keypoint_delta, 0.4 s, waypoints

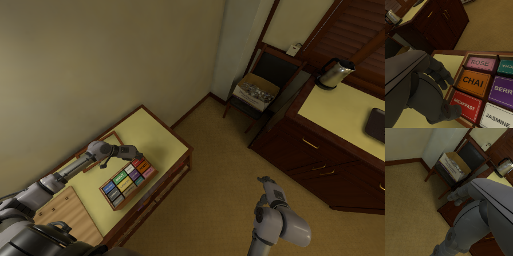R 318 680 23, 0 100 0, 34 0 94, 96, tips 15 -12 123, 26 105 124, 5 106 125, -16 106 122, -40 102 103. L -357 804 210, 1 100 -2, -99 0 -15, 38, tips 15 -20 124, 23 -74 125, 5 -73 125, -11 -40 66, -27 -38 60. Base. Camera 1783, 0 88 47, 100 0 0

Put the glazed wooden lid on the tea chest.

R500500500500500500501500500t500500500 L450496538511500473493499534t500501500i500501500m500500500r500500500l500500500 B500500500
